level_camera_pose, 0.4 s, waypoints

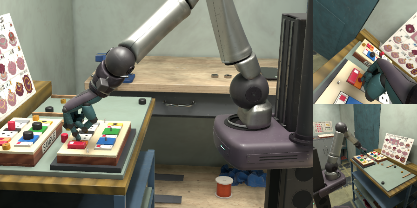R -209 473 1257, -1 100 0, -100 -1 9, 0, tips 21 45 80, 18 45 123, 6 44 74, -10 40 67, -22 39 60. Base. Camera 547, 0 29 96, 100 0 0
R448618564499600500400499509000t500500500i500500500m500500500r500500500l500500500 B500500500

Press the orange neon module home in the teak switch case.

R448623565500600500400500509000i499505502m500500501
